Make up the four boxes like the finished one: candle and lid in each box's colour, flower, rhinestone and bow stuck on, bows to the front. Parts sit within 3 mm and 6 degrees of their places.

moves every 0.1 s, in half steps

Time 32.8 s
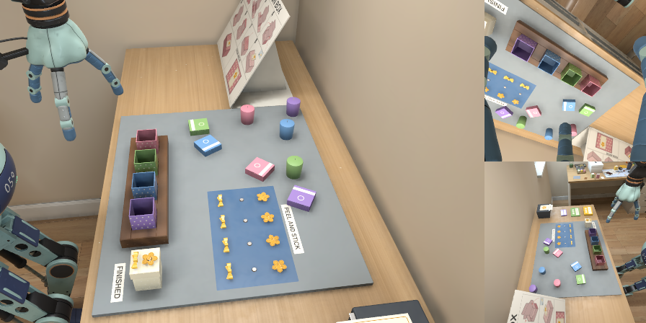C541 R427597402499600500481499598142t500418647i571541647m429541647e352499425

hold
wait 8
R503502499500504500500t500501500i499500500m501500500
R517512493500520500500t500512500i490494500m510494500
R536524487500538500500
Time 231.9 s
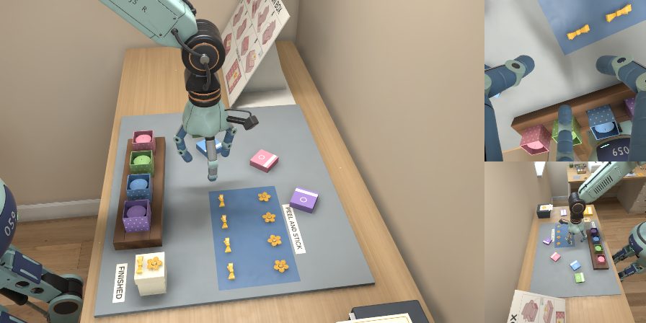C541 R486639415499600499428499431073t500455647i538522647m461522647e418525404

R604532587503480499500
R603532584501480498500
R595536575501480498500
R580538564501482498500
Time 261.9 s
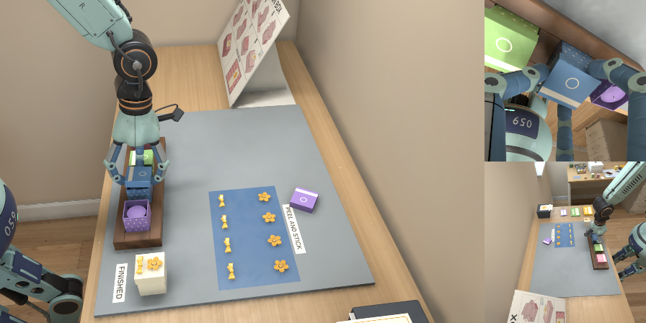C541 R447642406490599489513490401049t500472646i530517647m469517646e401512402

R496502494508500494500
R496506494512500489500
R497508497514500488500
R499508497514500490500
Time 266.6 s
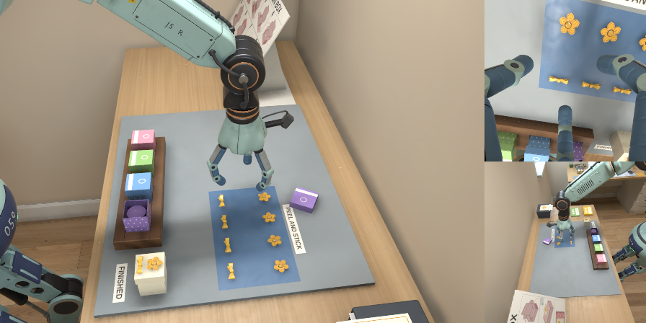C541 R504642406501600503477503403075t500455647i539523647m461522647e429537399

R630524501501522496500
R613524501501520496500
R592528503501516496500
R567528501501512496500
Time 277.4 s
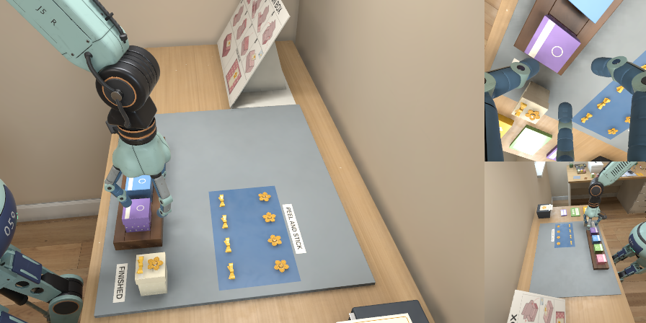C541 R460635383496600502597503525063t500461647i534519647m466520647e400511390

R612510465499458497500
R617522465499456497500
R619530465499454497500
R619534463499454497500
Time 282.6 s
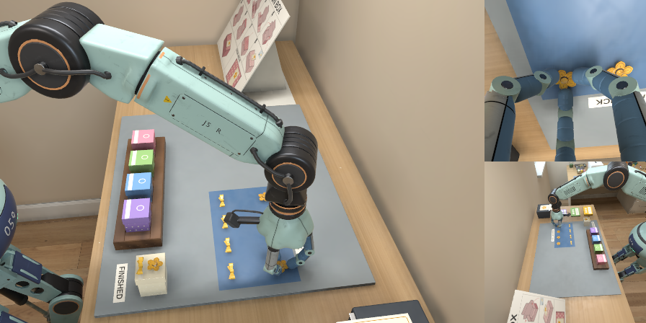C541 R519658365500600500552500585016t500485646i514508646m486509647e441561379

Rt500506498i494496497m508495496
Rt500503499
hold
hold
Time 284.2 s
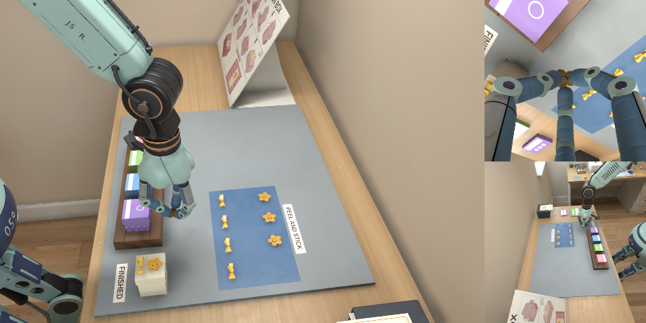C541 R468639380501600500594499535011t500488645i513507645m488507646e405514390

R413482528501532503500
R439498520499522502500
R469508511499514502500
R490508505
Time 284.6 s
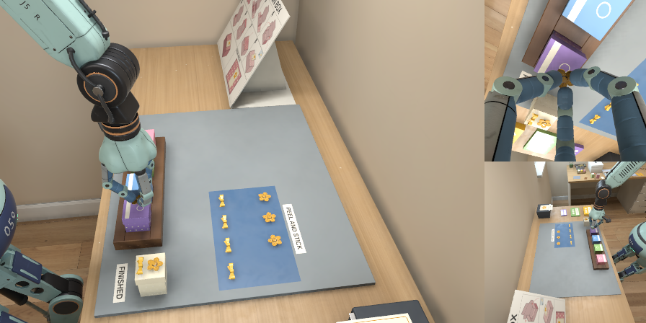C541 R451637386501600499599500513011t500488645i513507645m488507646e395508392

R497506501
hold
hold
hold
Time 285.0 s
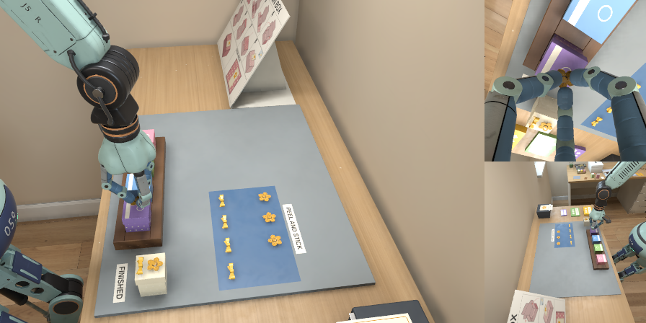C541 R451638386500600499599500512011t500488645i513507645m488507646e396508392

R503502499
R504506499503502499500
R504510499503504499500
R502510501
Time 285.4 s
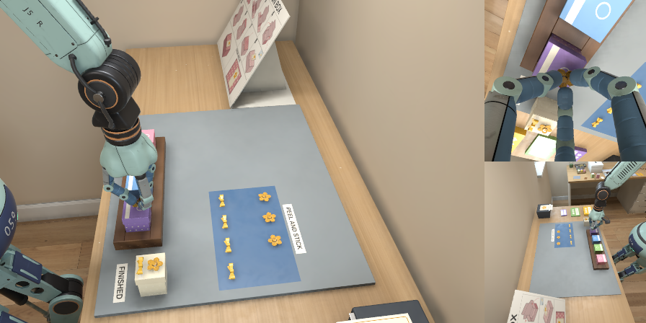C541 R452639386500600501599499511011t500488645i513507645m488507646e397509392

R500510500
R498510499
R500510500
R500510500
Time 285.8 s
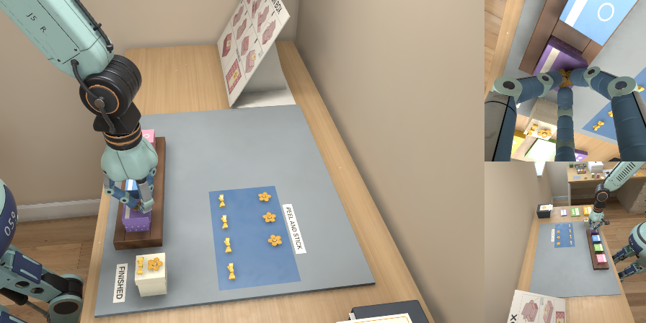C541 R451641386500600501599500511011t500488645i513507646m488507646e398510392

R500510500
R500510500
R500500500
hold
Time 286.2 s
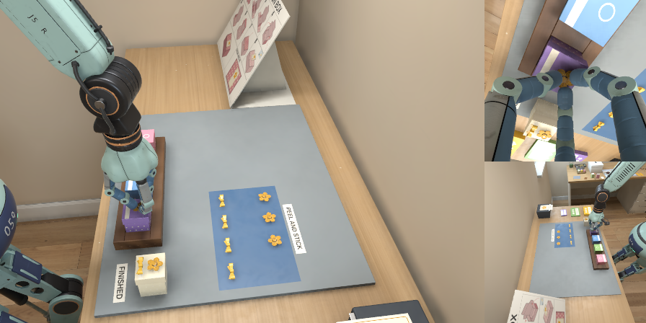C541 R451642386501600501599499511011t500488645i513507646m488507646e399510392

hold
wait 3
Rt500502500m505497498
R500500500t500496500i500501499m500500499
Rt500489501i507504500m493504500
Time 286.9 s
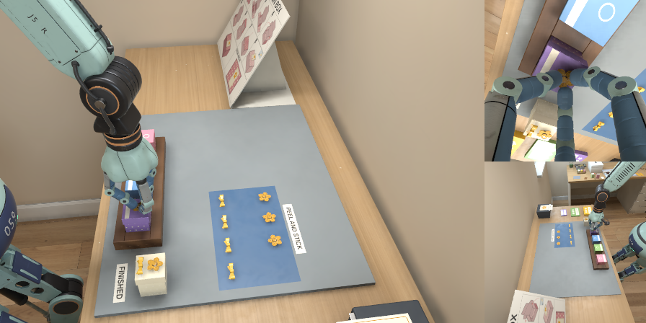C541 R451642386500600500599500511012t500487645i513507645m488507646e399510392

Rt500486502i510506501m489506501
Rt500486502i510506502m489507502
Rt500494501
Rm497502500
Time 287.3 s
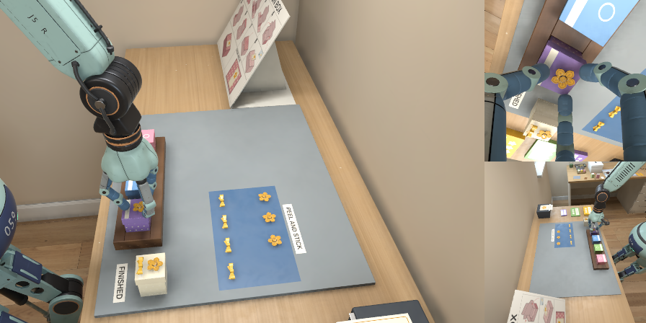C541 R451642386500600501599499511038t500473647i523513647m477513647e399510391

hold
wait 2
R502492501500498500500
R509476499500496500500
R527464496500492500500
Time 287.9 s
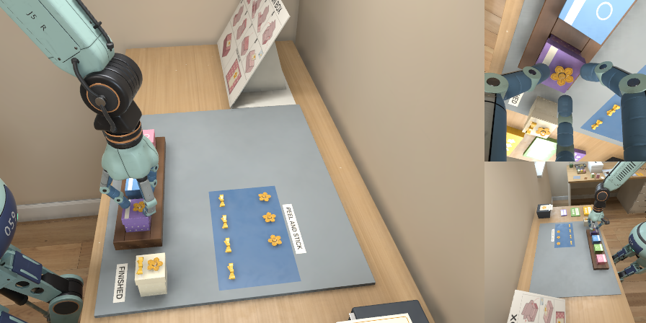C541 R452639386501600501599499512038t500473647i523513647m477513646e398509392

R554468495500486500500
R585484492500478500500
R609506489499470502500
R625524486498466499500
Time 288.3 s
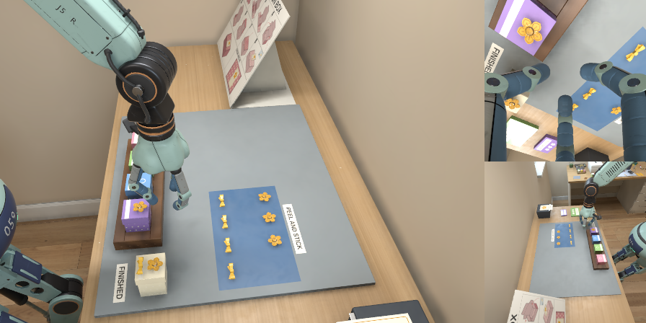C541 R469635384500600501596500528038t500473647i523513647m477513646e406515391

R628534487498466499500
R628538487498466499500
R626540487499466497500
R625544486501466498500
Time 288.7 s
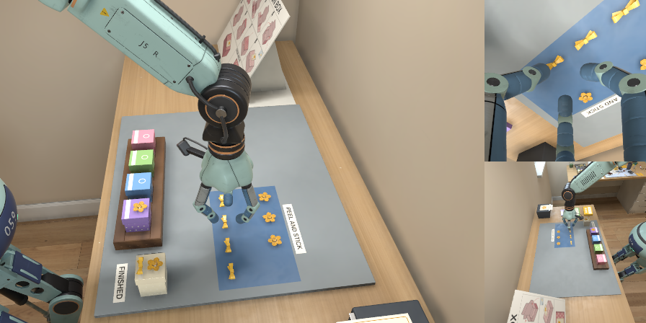C541 R497643381499600500586501551038t500473647i523513647m477513646e426533388

R613546489501468498500
R589544491499474497500
R552536496499486497500
R519522500
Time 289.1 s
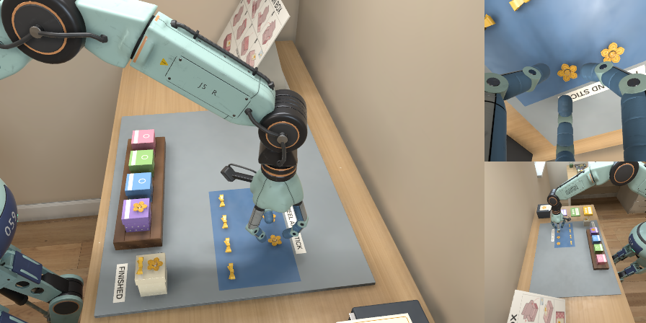C541 R516652379499600500575501566038t500473647i523513647m477513646e438553386

R504508499
R500502500501498498500
hold
hold
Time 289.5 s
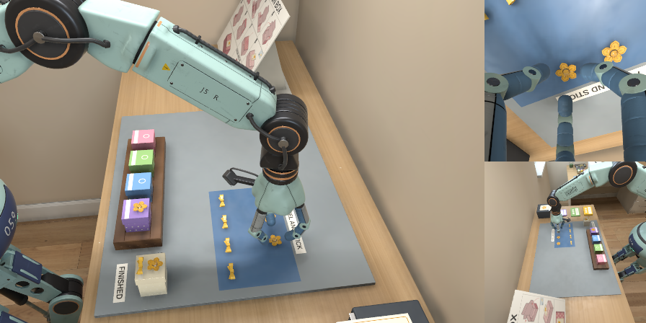C541 R516653379500600500574500567038t500473647i523513647m477513646e439553386

R500502500
R504506501
R503510503
R501510503
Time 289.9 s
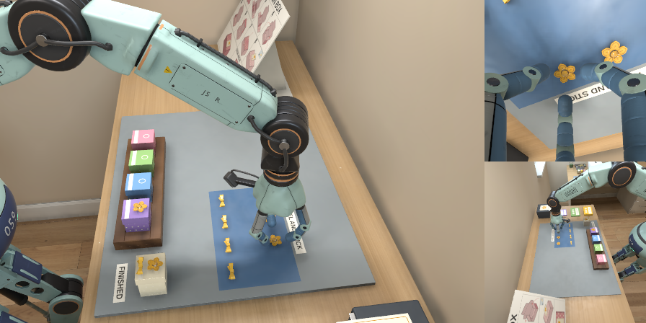C541 R517655379500600500574500567038t500473647i523513647m477513646e439555386

R500508500
R500508500
R500510500
R500510500
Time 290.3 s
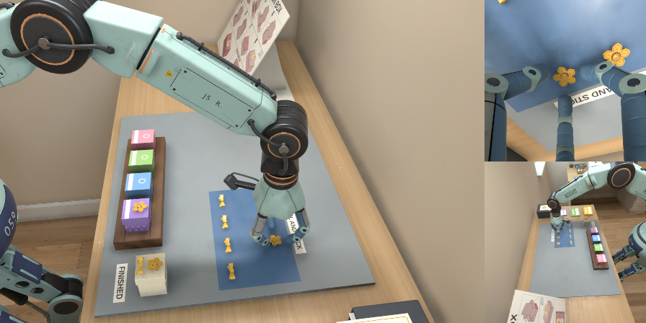C541 R517656379500600500574500567038t500473647i523513647m477513646e440556386

R500510500
R500510500
R500510500
R500510500
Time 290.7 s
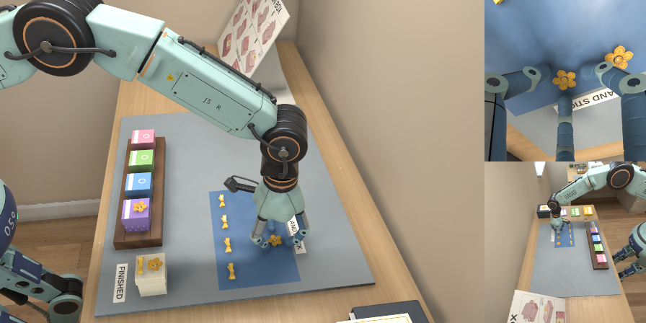C541 R517658379500600500574500567038t500473647i523513647m477513646e440557386

R500500500
hold
hold
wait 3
Rt500506500i495497500m504498500
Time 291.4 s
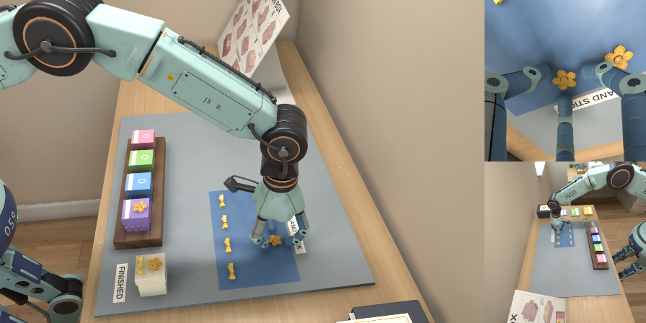C541 R517658379500600500574500567038t500473647i523513647m477513646e440556386

hold
Rt500506500m504498500
Rt500506500i495497500m504498500
Rt500506500i495497500m504498500
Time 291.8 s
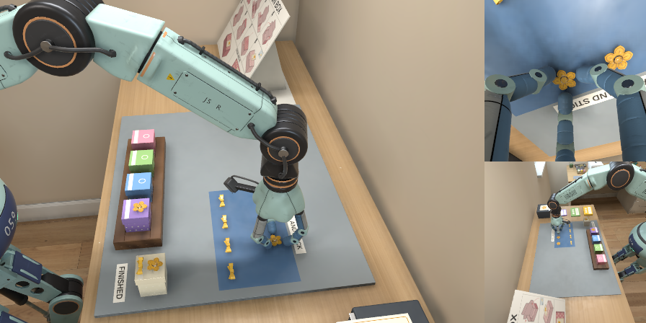C541 R517658379500600500574500567026t500480647i518511647m481511646e440556386

Rt500506500i495497500m504498500
Rt500503500i495497500m504497500
Rt500500499i499499499m504497500
Rm504497500
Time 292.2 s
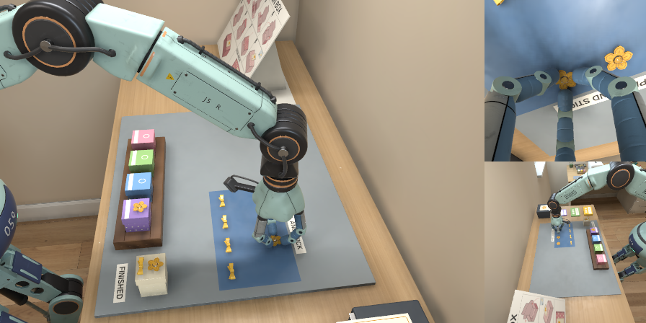C541 R517658379500600500574500567018t500484647i515509648m485509647e440556386

Rt500504499i496497498m502499499
Rt500507498i492495497m506497497
Rt500508497i491495496m506496496
Rt500505498i493496497
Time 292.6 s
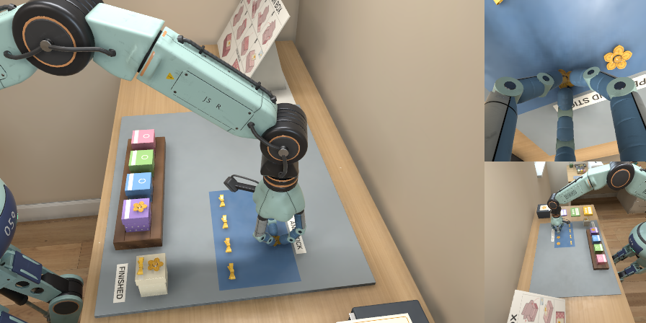C541 R517658380500600500574500567011t500488645i512507646m487508646e440556386

hold
hold
R496492501498502499500
R484480505498506499500
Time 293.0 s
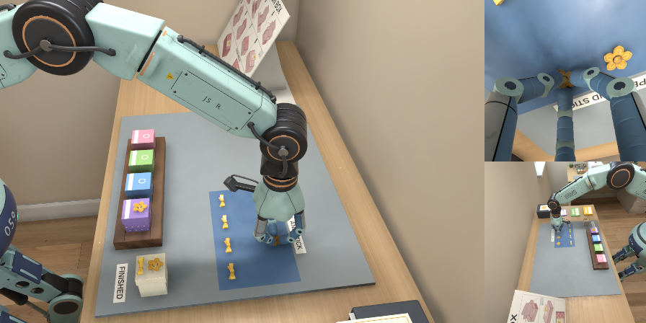C541 R517657379500600500575500567011t500488646i512507646m487507646e439556387

R452466518500514500500
R421460529500520500500
R399460538500526500500
R387464543502528501500
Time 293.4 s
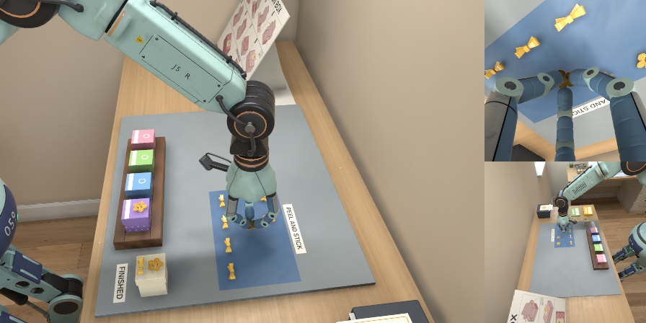C541 R501650385501600499583500555011t500488646i512507646m487507646e430538390

R383464544502530501500
R383464544499530502500
R384464546499530502500
R384464544501530503500
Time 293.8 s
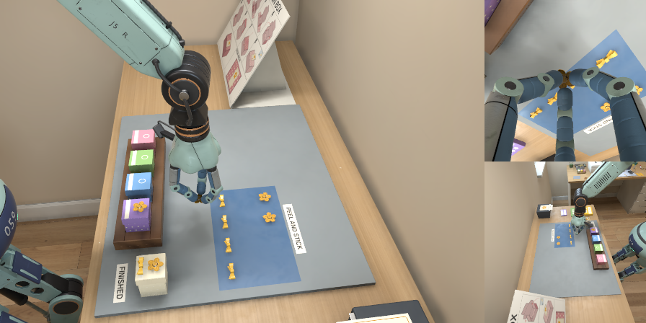C541 R479643393501600499592499538011t500488646i512507646m487507646e413520395

R385466542501530503500
R388470541501530503500
R411484534501524503500
R440498522501514503500
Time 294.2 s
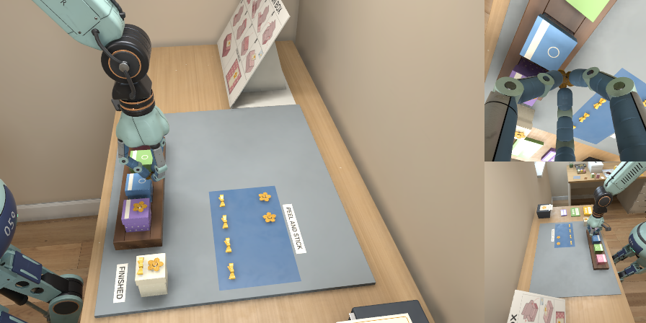C541 R453636403501600499599499515011t500488646i512507646m487507646e396509398

R470508513501508503500
R490510505
hold
R500502500
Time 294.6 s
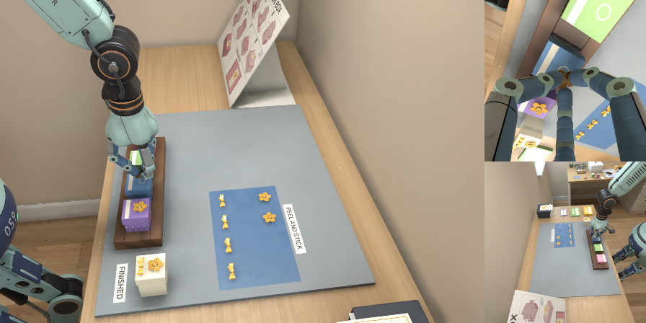C541 R449638405500600500599500512011t500488646i512507646m487507646e395508398

hold
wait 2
R500504500500502500500
R498508499500504500500
R498510499
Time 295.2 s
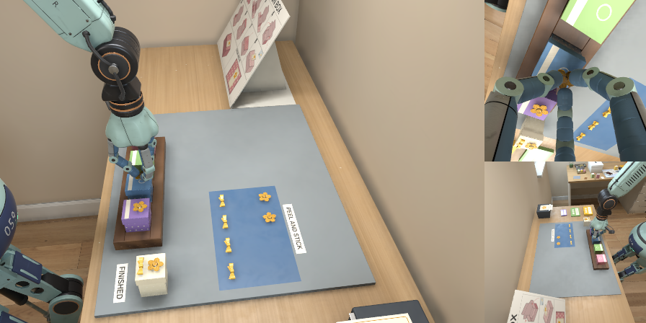C541 R449639405500600500599500510011t500488646i512507646m487507646e395508398

R498512499
R500512500
R500510500
R500510500
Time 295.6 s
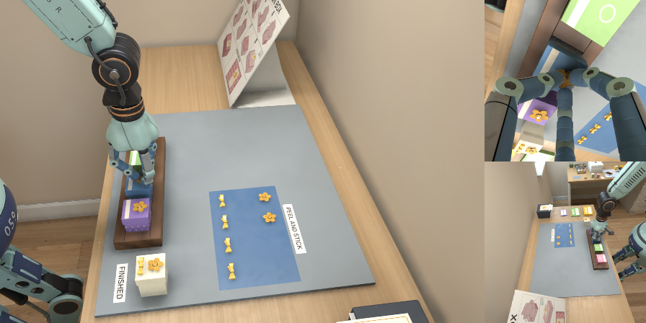C541 R449641405500600500599500510011t500488646i512507646m487507646e397509399

R500510500
R500500500
hold
hold
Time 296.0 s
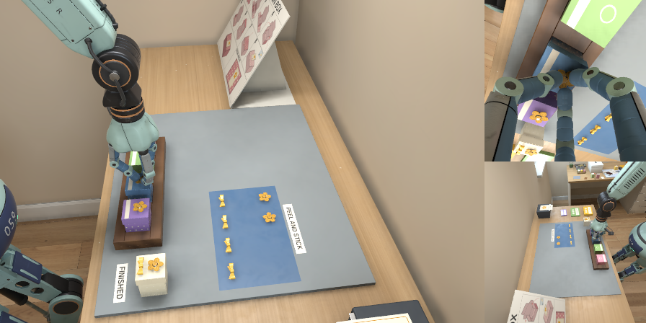C541 R449641405500600500599500510011t500488645i512507646m487507646e397510399

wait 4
Rt500500499i497498498m503499498
Rt500493501i504502500m497502500
Rt500487501i510506501m492505501
Rt500486502i511507501m490506501
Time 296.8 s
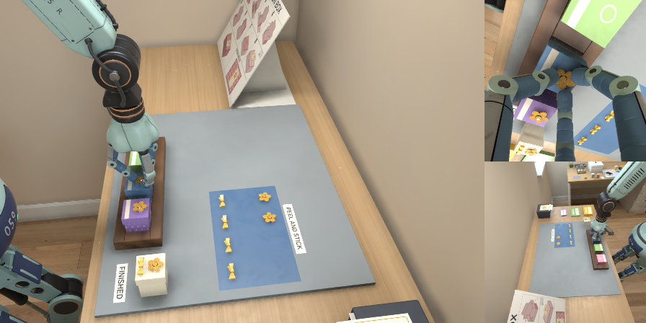C541 R449642405500600500599500510018t500484646i514508646m484509646e397510399

Rt500488501
Rt500495500
Rt500499500m499501500
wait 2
R500498500
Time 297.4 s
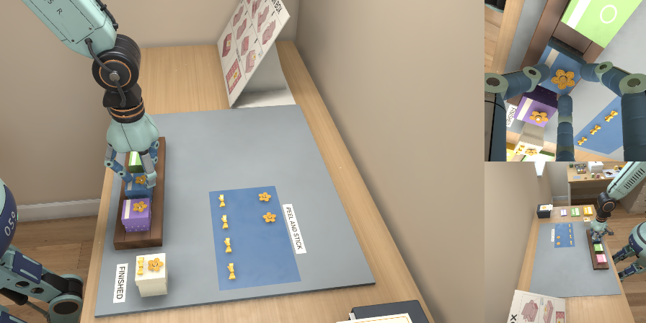C541 R449642405500600500599500510037t500473647i523513647m477513646e397510399

R506484500
R515468499500498500500
R540466494500494500500
R569474489500490500500
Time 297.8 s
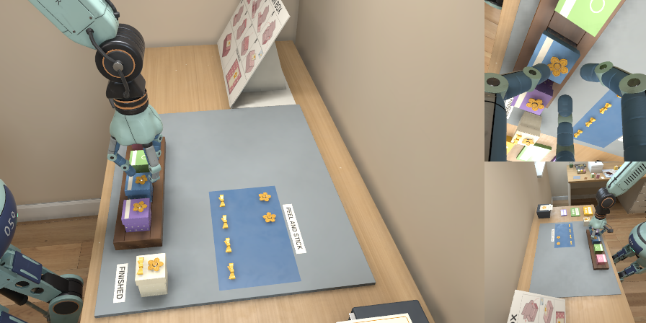C541 R453636404500600500599500512037t500473647i523513647m477513646e396509398

R600494484500486500500
R622514481500482500500
R631530480500482500500
R631538478499482497500
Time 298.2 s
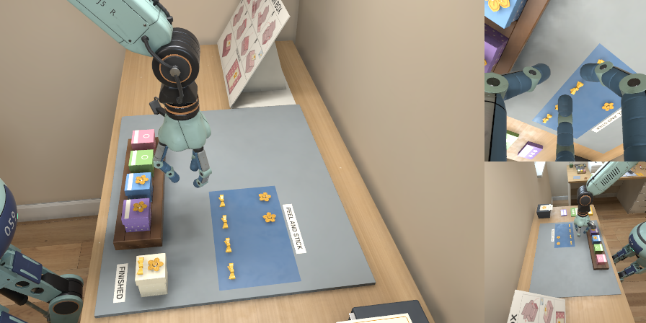C541 R474637401499600500597501522037t500473647i523513647m477513646e412519397

R629540479499482497500
R626542480501482498500
R622546481501482498500
R609548483499484497500
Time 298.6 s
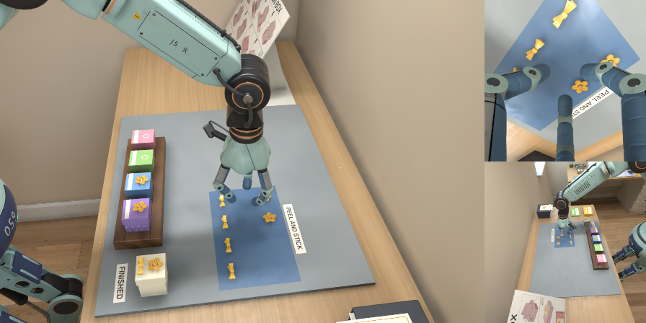C541 R502645396499600500593501535037t500473647i523513647m477513646e431540395

R571540488499488497500
R533528496
R508514501
hold
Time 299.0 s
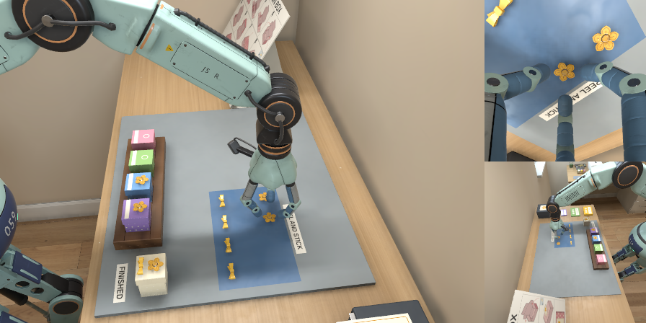C541 R515653394499600500591501542037t500473647i523514647m477513646e438551394

hold
hold
R501502498
R501506498501500498500
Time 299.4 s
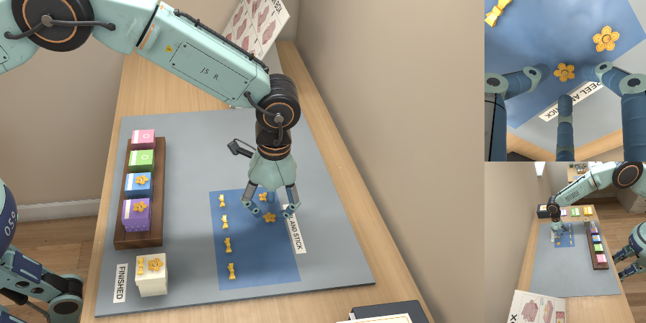C541 R515653394500600500591500542037t500473647i523514647m477513646e438551394

R503510497
R503510499
R500510500
R500510500
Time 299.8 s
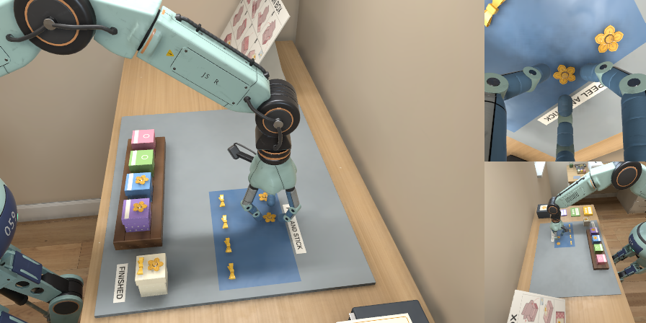C541 R515656394501600500591500542037t500473647i523514647m477513646e438552394

R500512500
R500512500
R500512500
R500512500
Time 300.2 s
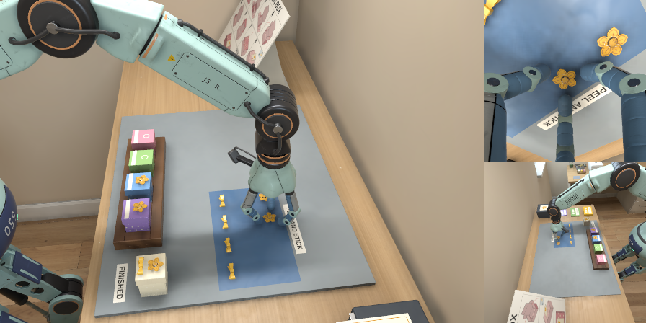C541 R515658394501600500591499542037t500473647i523513647m477513646e439554394

R500510500
R500500500
hold
Ri500499500
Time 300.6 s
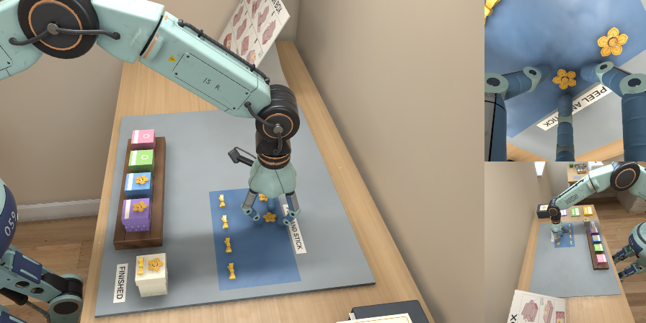C541 R515658394501600500591500542037t500474647i523513647m477513646e439554394

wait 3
Rt500505500i496498500m504498500
hold
Rt500505500i496498500m504498500
Rt500505500i496498500m504498500
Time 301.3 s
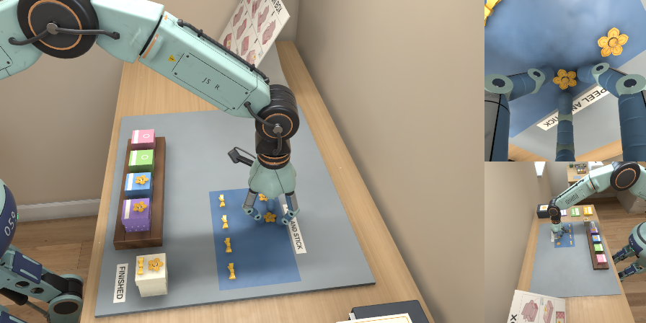C541 R515658394501600500591499542029t500478647i520511647m480511646e439554394

Rt500505500i496498500m504498500
Rt500505500i496498500m504498500
Rt500505500i496497500m504497500
Rt500501500i495497500m504497500
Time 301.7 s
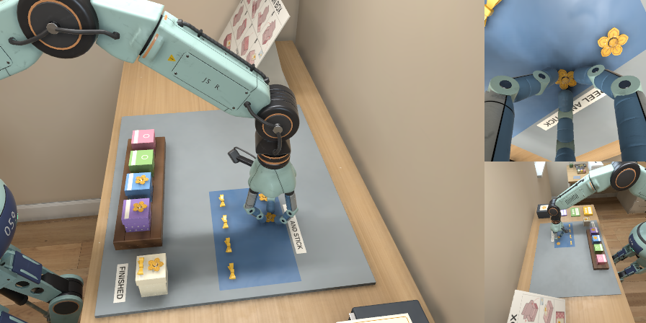C541 R515658394501600500591499542020t500483647i516509647m485509646e439554394

Ri500500499m504497500
Rt500503499i497498499m501499499
Rt500507497i494496496m505497497
Rt500508497i492495497m506497497
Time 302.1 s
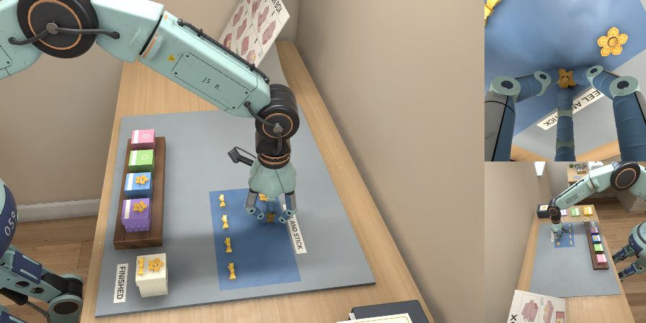C541 R515658394501600500591499542015t500485646i514508646m487508646e439553394

Ri493496497m506497497
Rt500502499
hold
hold
R493492502
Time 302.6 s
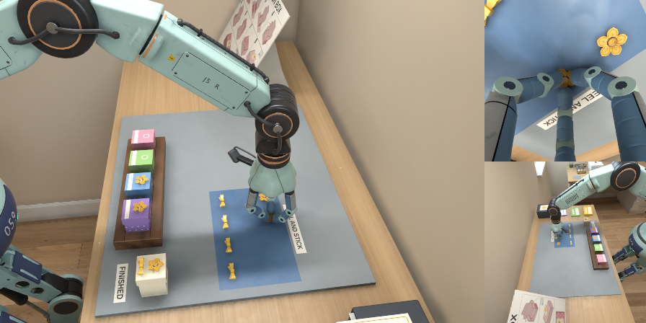C541 R515658394501600500591499542011t500488645i513508646m488507646e439553394

R483480507500502500500
R453466520500508500500
R421460535500512500500
R397458544500514500500
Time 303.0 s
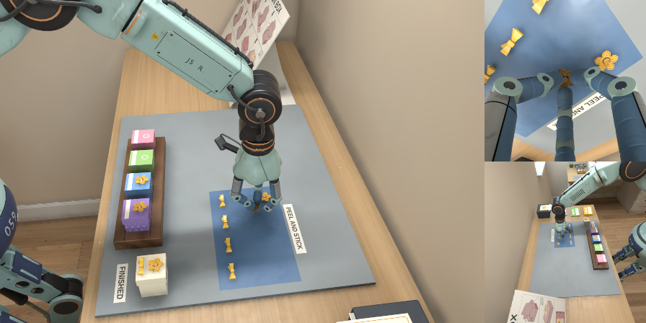C541 R505652398501600500593499537011t500488645i513507646m487507646e432541396

R385462549502514501500
R380464551501516503500
R383466550499516502500
R382464552499516502500
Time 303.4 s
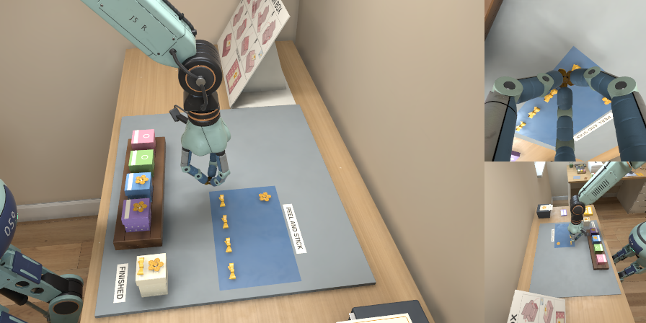C541 R480644409502600500597499526011t500488645i513507646m487507646e416523401

R382464552501516503500
R384466551501516503500
R388468547501514503500
R409482540501512503500
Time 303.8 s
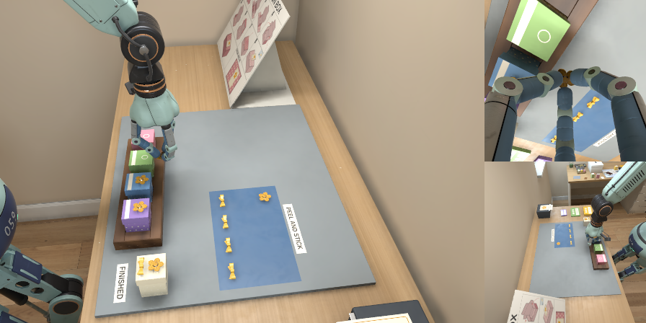C541 R455637420502600500599499515011t500488645i513507646m487507646e397510404

R441498527501508503500
R470508515
R490510505500502500500
hold
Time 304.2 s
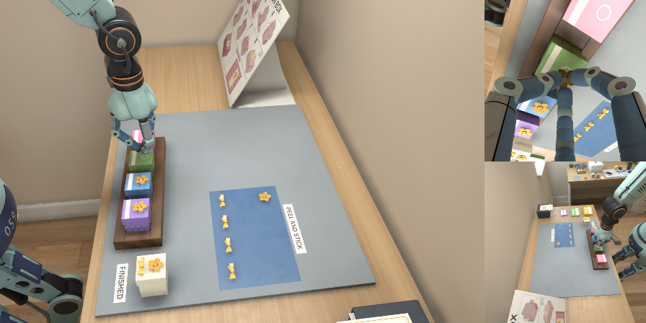C541 R446637423501600500599499511011t500488645i513507646m487507646e393508405

hold
hold
R502502501501500503500
R504506499501502503500
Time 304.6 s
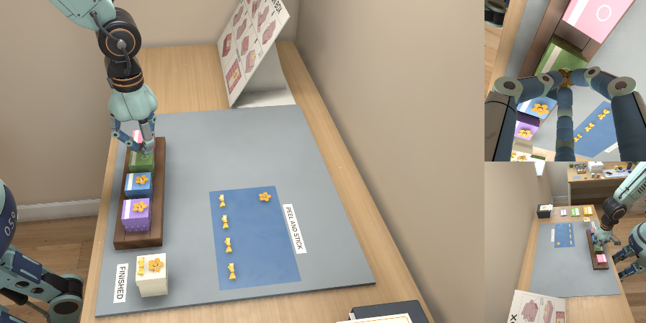C541 R446638423501600500599499511011t500488645i513507646m487507646e394508405

R505510497501502503500
R503510499
R500510500
R498508499
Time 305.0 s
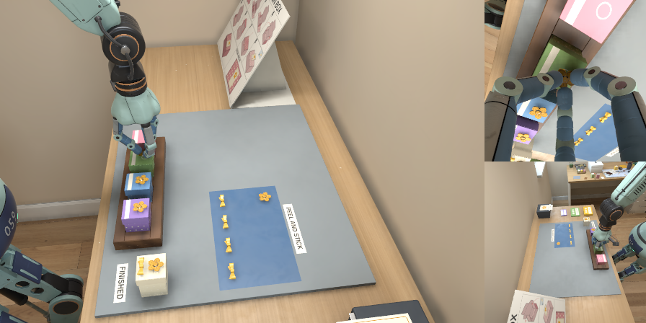C541 R447640423500600501600500510011t500488645i513507646m487507646e396510405

R498508499
R500510500
R500510500
R500510500
